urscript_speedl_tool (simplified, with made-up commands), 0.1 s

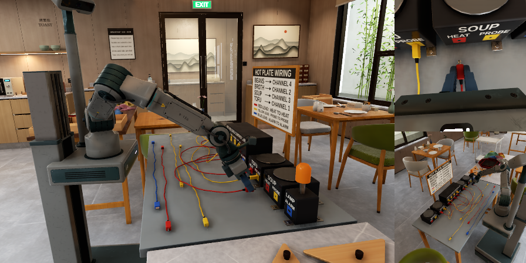R 167 403 804, 48 87 8, 16 0 -99, 14. Base. Camera 441, -1 24 97, 100 3 0

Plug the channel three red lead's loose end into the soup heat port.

speedl(in_tool([0.078, 0.004, 0.043, 0.00, 0.00, 0.00]), a=5)
rq_move(255)
set_base([0.000, 0.000, 0.00])
